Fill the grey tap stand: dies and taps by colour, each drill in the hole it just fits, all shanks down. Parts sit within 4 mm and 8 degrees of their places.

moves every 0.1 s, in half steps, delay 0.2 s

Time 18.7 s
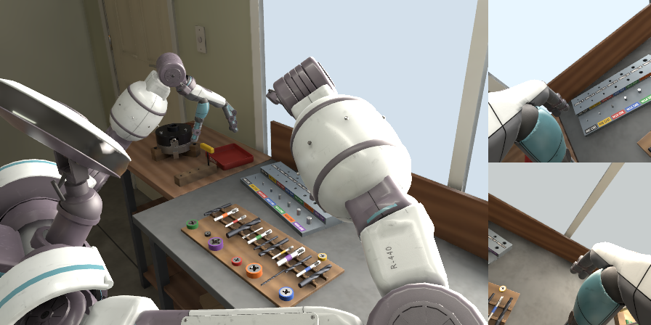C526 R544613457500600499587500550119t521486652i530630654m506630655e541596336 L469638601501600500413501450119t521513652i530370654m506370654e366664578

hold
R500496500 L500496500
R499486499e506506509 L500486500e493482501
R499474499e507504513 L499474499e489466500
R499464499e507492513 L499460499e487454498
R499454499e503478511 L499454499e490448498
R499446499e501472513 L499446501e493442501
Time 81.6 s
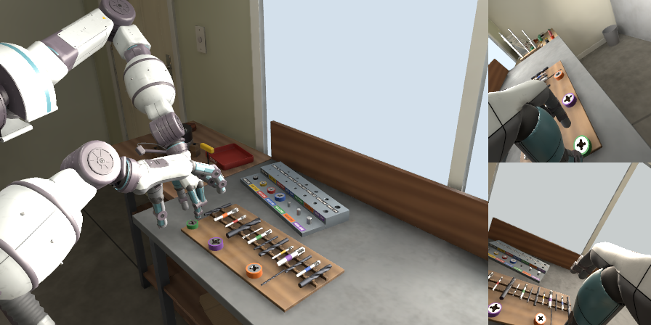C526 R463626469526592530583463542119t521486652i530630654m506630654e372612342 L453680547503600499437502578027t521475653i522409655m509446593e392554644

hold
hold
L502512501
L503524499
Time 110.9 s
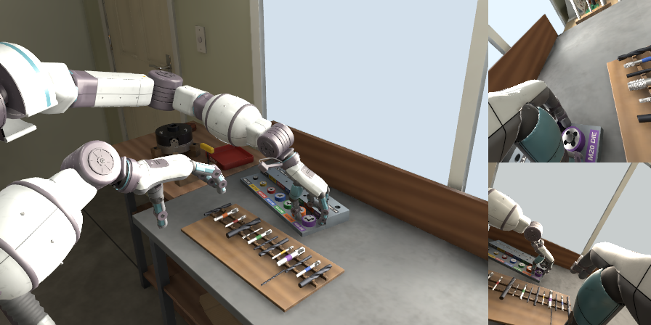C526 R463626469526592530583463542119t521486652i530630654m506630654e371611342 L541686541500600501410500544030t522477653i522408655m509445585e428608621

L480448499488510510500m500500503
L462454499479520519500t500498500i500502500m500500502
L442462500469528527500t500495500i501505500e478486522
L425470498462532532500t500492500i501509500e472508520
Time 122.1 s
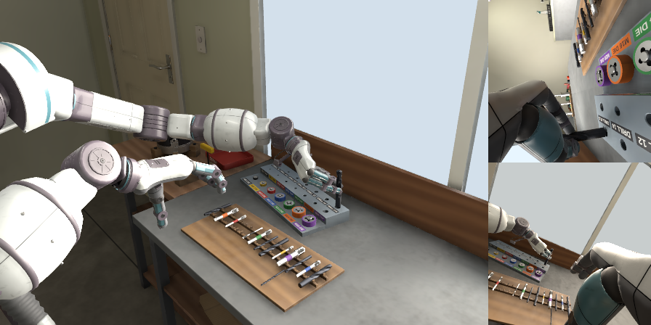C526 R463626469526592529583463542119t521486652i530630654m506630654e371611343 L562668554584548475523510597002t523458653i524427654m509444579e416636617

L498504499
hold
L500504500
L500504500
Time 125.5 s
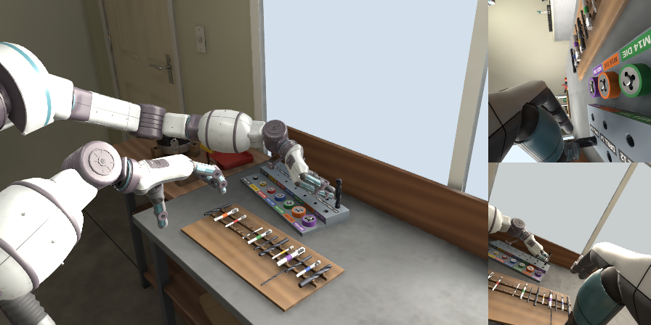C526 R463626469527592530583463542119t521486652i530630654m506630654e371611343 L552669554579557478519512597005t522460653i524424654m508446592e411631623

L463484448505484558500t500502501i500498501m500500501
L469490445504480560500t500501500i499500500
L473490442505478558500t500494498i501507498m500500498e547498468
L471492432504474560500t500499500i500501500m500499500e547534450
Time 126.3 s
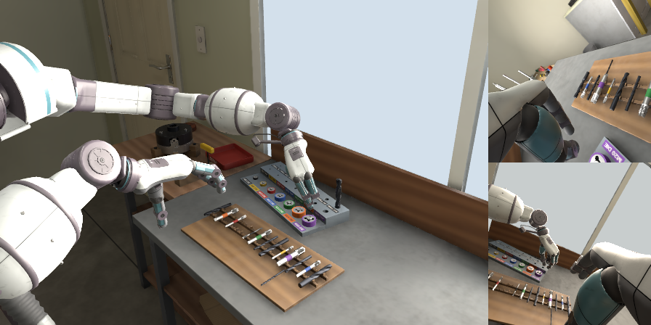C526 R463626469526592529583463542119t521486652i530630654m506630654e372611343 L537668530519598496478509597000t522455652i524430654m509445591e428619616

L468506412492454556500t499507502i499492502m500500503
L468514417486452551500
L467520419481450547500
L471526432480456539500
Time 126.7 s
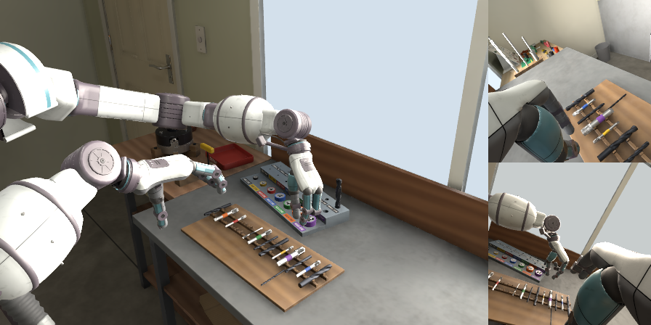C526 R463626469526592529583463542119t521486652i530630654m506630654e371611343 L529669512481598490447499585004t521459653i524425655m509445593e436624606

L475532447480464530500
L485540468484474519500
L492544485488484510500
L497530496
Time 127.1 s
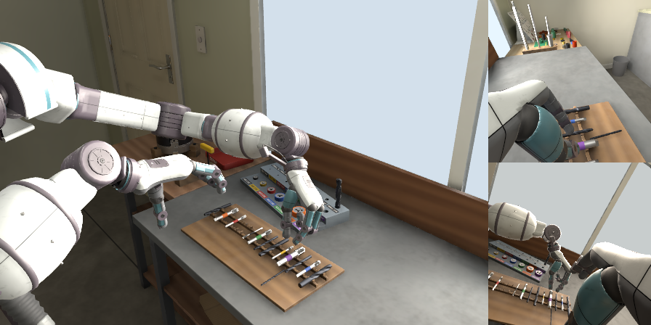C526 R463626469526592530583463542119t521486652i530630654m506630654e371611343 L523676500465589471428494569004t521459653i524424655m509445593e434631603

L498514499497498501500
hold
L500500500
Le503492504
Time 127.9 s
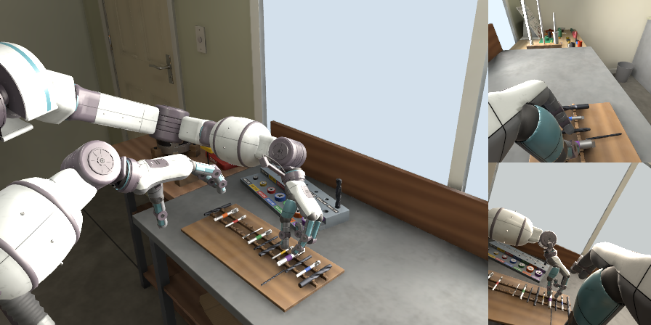C526 R463626469527592530583463542119t521486652i530630654m506630654e371611343 L523681499464587467426495567004t521459653i524424655m509445593e433633603

L498528499499498497500
L498522499
L500512500
hold
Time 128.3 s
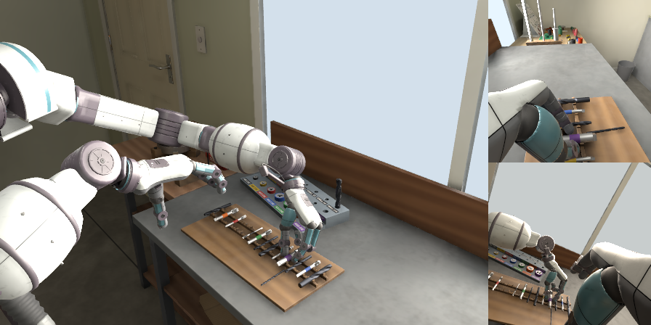C526 R463626469526592530583463542119t521486652i530630654m506630654e372611342 L523687499466588466425496566004t521459653i524424655m509445593e431635603

hold
Lt500498500i500502500
Lt500494500i500505500
Li500505500
Lt500498499i500502499
Lt501492497i501508497m500500498
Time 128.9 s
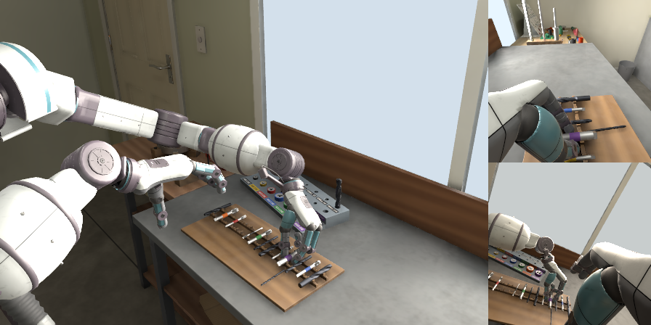C526 R463626469526592530583463542119t521486652i530630654m506630654e371611343 L523688499466588466425496566002t521458654i524426656m509445593e431635602

Lt502486495i503514495m500501496
Lt502483494i503517494
Lt502484495m500500496
Lm500500496
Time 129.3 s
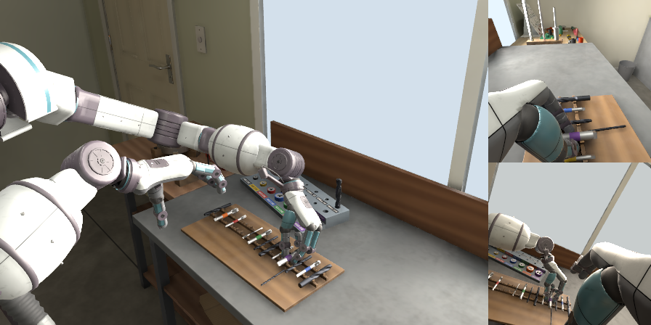C526 R463626469526592530583463542119t521486652i530630654m506630654e371611343 L523688499466588466425496566000t521457653i524427655m509446590e431635602

Lm500500496
Lm500500496
hold
L500486500m500500496
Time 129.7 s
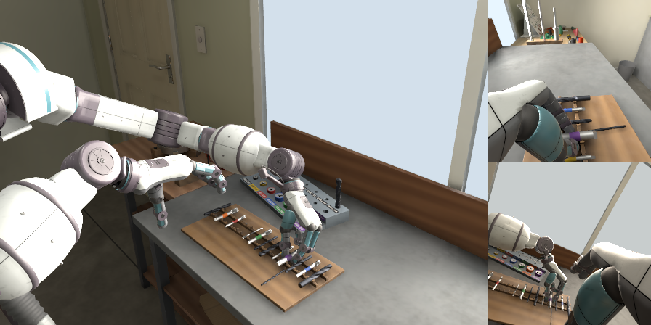C526 R463626469526592530583463542119t521486652i530630654m506630654e371611343 L523688499466588466425496566000t521457653i524428655m509446585e431635602

L499468502
L504448509503506490500m500500496
L508438520505512476500
L518440536509518460500
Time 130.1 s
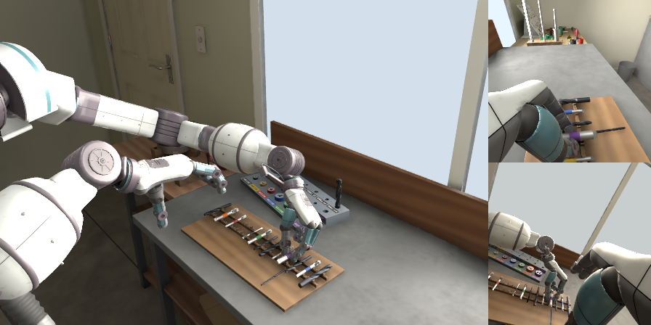C526 R463626469526592530583463542119t521486652i530630654m506630654e371611342 L523684499466588466425496566000t521457653i524428655m509446581e432633604

L523448549510524449500m500498499
L529460559511528441500
L531466564513530437500
L532474570513530437500e466464550
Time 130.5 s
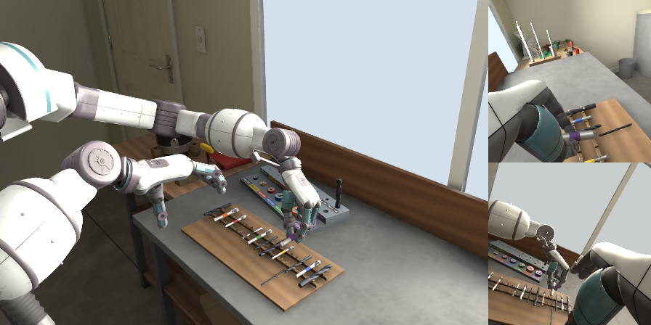C526 R463626469526592530583463542119t521486652i530630654m506630654e371611342 L529672509495597477439515578000t521457653i524428655m509444579e428626612

L534478571513530437500e465468548
L533486572513530437500e463476544
L533492572513530437500
L536492571513530437500
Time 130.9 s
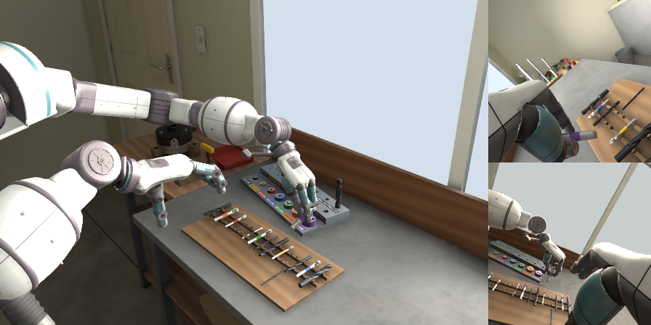C526 R463626469526592530583463542119t521486652i530630654m506630654e371612342 L536667522530594484464527589000t521457653i524428655m509444579e421620622

L538494568512528439500e454554504
L535500564512526444500e452586485
L533508563511526445500e458594472
L530512557511522452500
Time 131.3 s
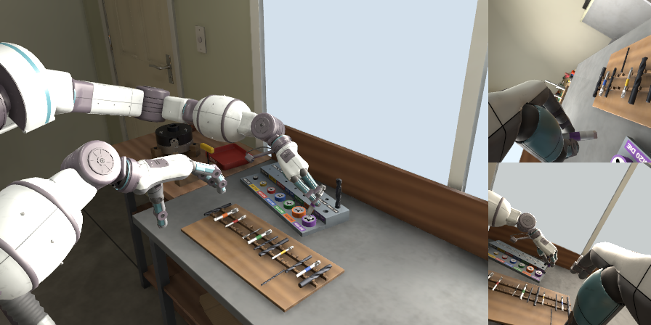C526 R463626469527592530583463542119t521486652i530630654m506630654e371611342 L545665536563575482495528596000t521457653i524428655m509444579e412629624

L524520546509518460500
L520520532508512470500
L513522520505508480500
L508516511504504488500
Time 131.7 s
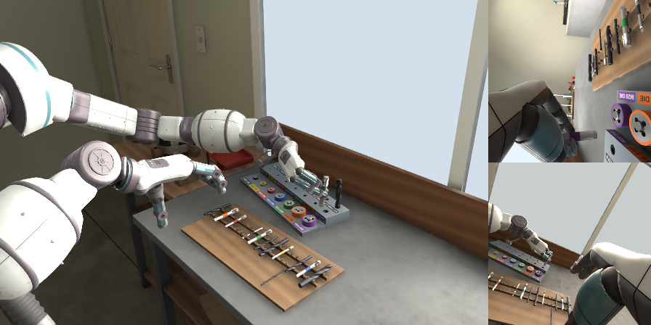C526 R463626469527592530583463542119t521486652i530630654m506630654e371611342 L551667547581554475517520597000t521457653i524428655m509444579e407643617

L502514505503502495500
L499508502
L500504500
hold
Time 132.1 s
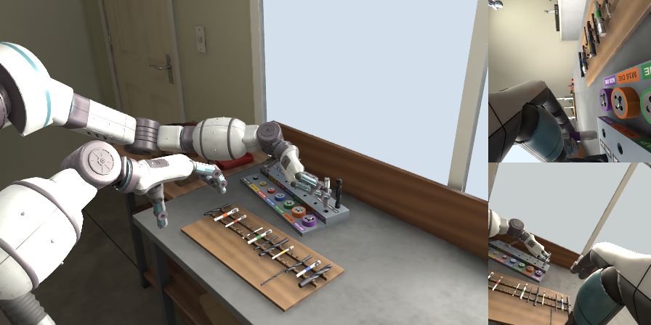C526 R463626469526592530583463542119t521486652i530630654m506630654e371611343 L553670549584548474521516596000t521457653i524428655m509444579e406647615

hold
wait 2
L500502500
L500504500497500501500
L498506499
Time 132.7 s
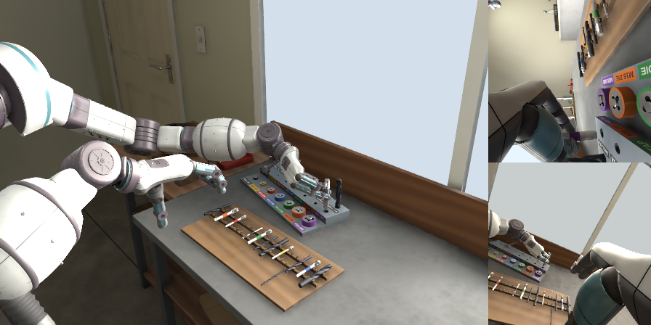C526 R463626469526592530583463542119t521486652i530630654m506630654e371611343 L553671549584548474521516597000t521457653i524428655m509444579e406647614

L498504499497500501500
L498506499
L500506500
L501508498
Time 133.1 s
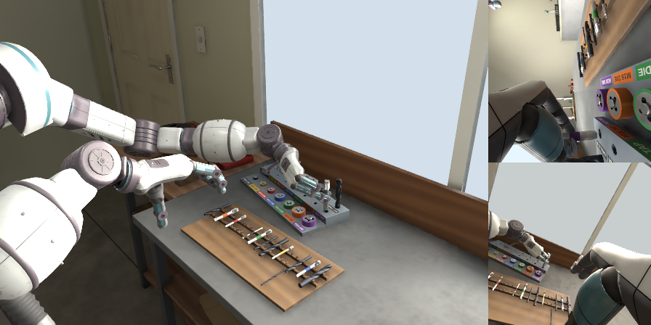C526 R463626469526592530583463542119t521486652i530630654m506630654e371611343 L553672549583548473521517596000t521457653i524428655m509444579e406648614

L501506498
L500510500
L499510502
L499512502
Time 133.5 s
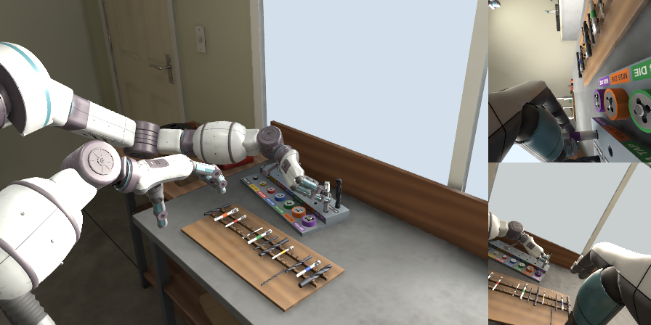C526 R463626469526592529583463542119t521486652i530630654m506630654e371611343 L553673549583548473521518596000t521457653i524428655m509444579e406649613

L500510500
L500510500
L500510500
L500512500
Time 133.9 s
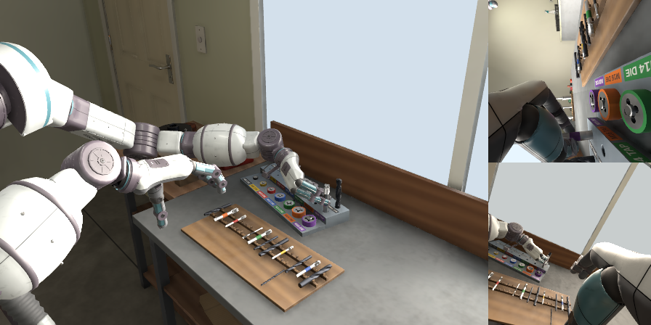C526 R463626469526592529583463542119t521486652i530630654m506630654e371611343 L553676549583548473521518596000t521457653i524428655m509444579e406650612

L498512499
L498512499e500500500
L500512500
hold
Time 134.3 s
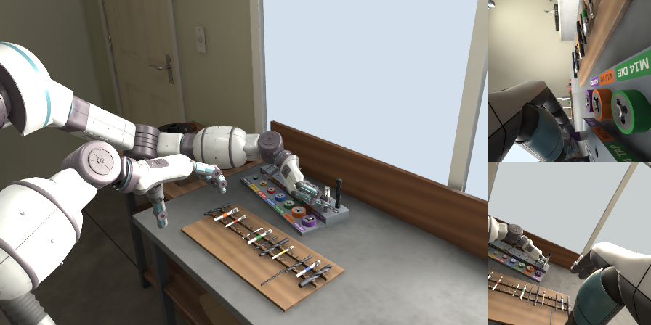C526 R463626469526592529583463542119t521486652i530630654m506630654e371611343 L553678549583548473521518596000t521457653i524428655m509444579e406651611

L500504500
hold
hold
Lt502485495i502514495
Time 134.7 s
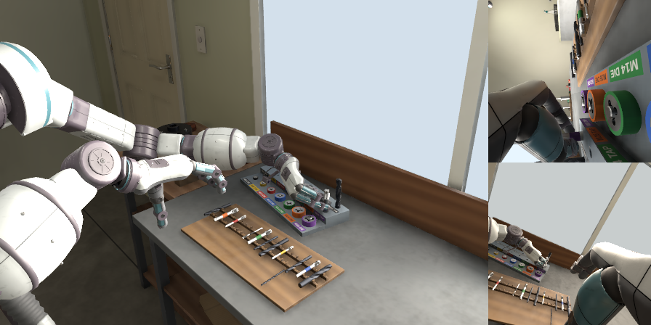C526 R463626469526592530583463542119t521486652i530630654m506630654e371611343 L553680549583548473521518596000t521457653i524428655m509444579e406651611

Lt501493498i501506498
Lt500501500i500499500
hold
Lt500501500
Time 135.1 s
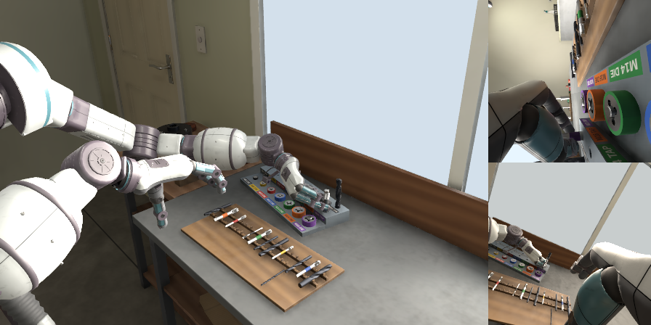C526 R463626469526592530583463542119t521486652i530630654m506630654e371611343 L553680549583548473521518596002t522457653i524427655m509444579e406651611

Lt500501500i500499500
Lt500502500i500498500
Lt500504500i500496500
Lt500503500
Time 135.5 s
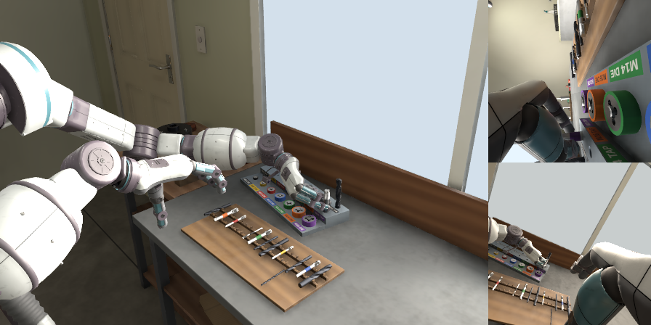C526 R463626469526592530583463542119t521486652i530630654m506630654e371611342 L553679549583548473521517596005t521459653i524425655m509444579e406651611

Li499498500m500500502
Lm500502508
L487492505m500503507
L469480509499500502500m500503507
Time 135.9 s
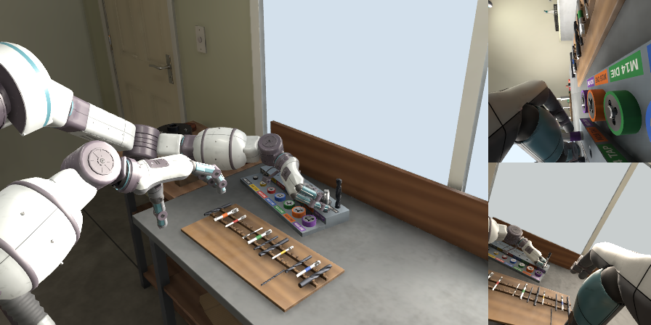C526 R463626469526592530583463542119t521486652i530630654m506630654e371611343 L553679549583548473521517596008t521462653i524422655m509444581e406651611

L455468505497500505500m500502505
L453466490496500513500i500501500m500499507
L462470468493500528500t500499500i500502500e505450538
L473476451490500542500t501494499i501506499m500498502e534436530
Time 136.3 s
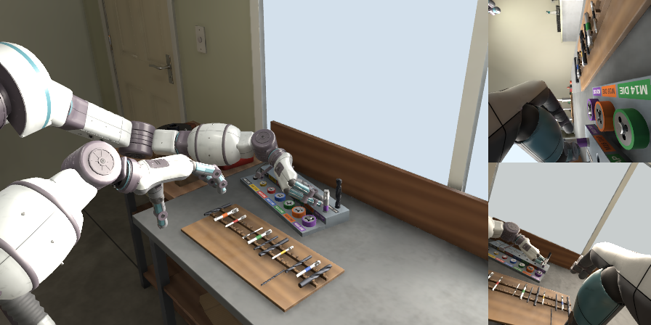C526 R463626469526592530583463542119t521486652i530630654m506630654e371611342 L545674550581552473519520596007t521462653i523422655m509448590e400648617

L486480435489498555500t500498500i500502500m500499501e559430516
L491484424490496564500t500497499i500504499e576438495
L496486418493494568500t500501500i500498500e580468468
L501488413496490567500e579508436
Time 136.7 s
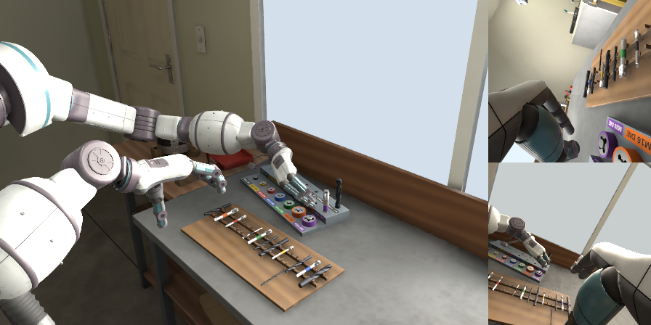C526 R463627469526592529583463542119t521486652i530630654m506630654e371611343 L540671537559575470508532594003t522459653i524426655m509446593e410635621

L504492406498486566500e578520420
L508492403501482565500
L506494402504478564500
L504498402505472563500
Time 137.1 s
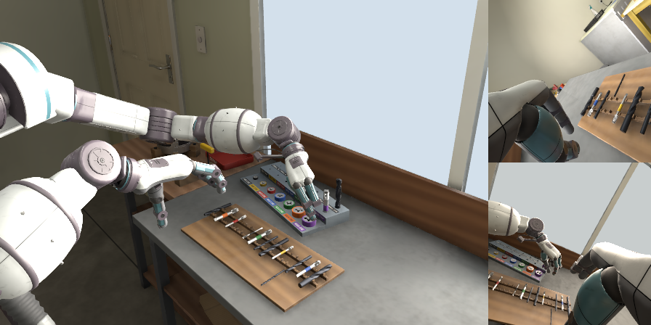C526 R463626469527592529583463542119t521486652i530630654m506630654e372611343 L539670518522593472484532593004t522459653i524424654m509445593e427636607

L505500400506468561500
L504502402507464557500
L504508406507460553500
L503514412506456546500
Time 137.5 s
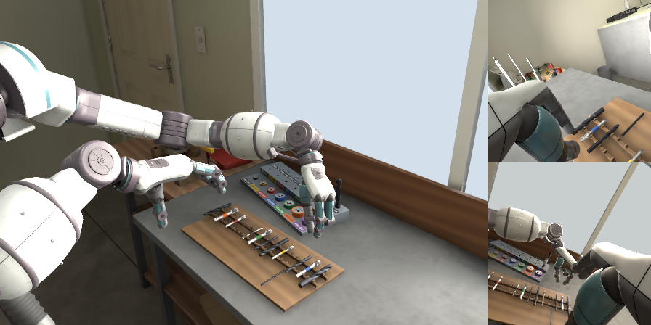C526 R463626469526592529583463542119t521486652i530630654m506630654e371611343 L538671498485596476454515588004t522459653i524424654m509445593e440634591

L501520427504460538500
L499526444504466529500
L499534466502474519500
L499538484500484509500
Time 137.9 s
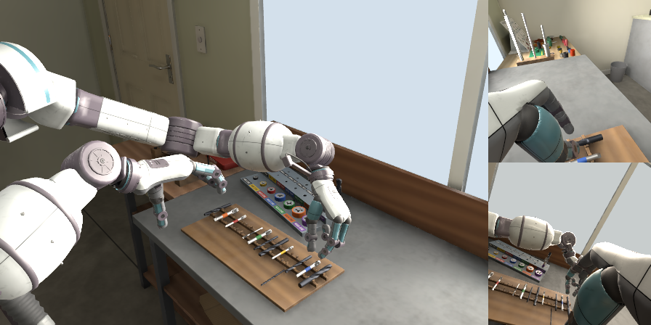C526 R463626469526592529583463542119t521486652i530630654m506630654e371611343 L538674483465589472431495572004t522459653i524424654m509445593e446636580

L499532497500492504500
hold
L502502501
hold
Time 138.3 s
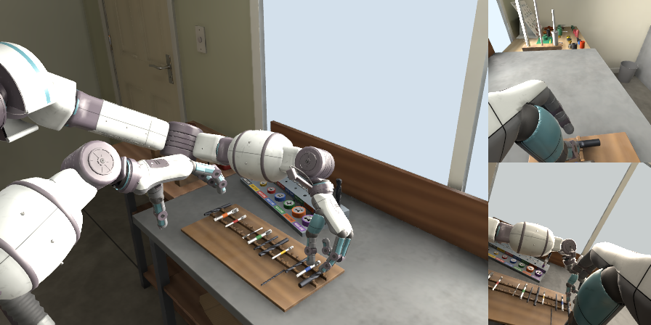C526 R463626469526592529583463542119t521486652i530630654m506630654e371611343 L538680480462587469426491566004t522459653i524424654m509445593e445638578

hold
L501508498
L501520498
L501532498497502501500
L501534498e499508493
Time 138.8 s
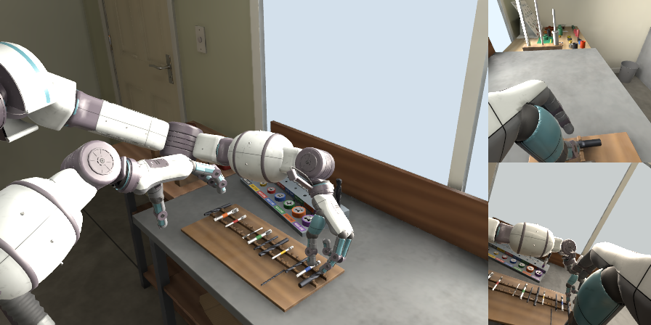C526 R463626469527592529583463542119t521486652i530630654m506630654e371611342 L538682480463588469426492566004t522459653i524424654m509445593e445639577

L501532498
L502522501
L500514500
L500508500t499499500
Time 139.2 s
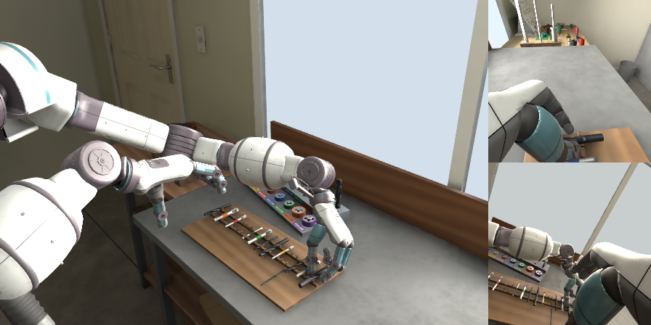C526 R463626469526592529583463542119t521486652i530630654m506630654e371611343 L538688480462587469426492567005t522460653i524424654m509445593e445640576

Lt499499501
Lt499501501
Lt500501500i500502501
hold
Li500503500
Li500505500
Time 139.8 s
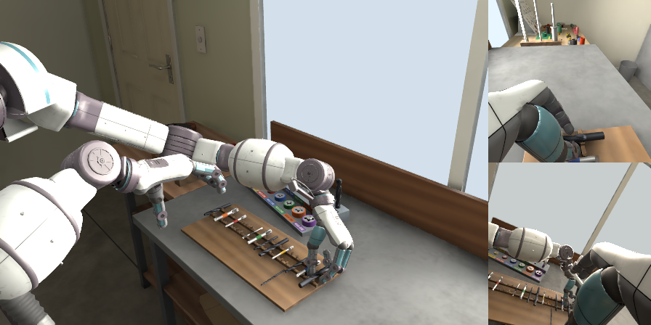C526 R463626469527592530583463542119t521486652i530630654m506630654e371611343 L538688480462587468426492567006t521462654i524426655m509445593e445641576

Li500506500
hold
Li501508499
Lt501495499i501505498m500500499
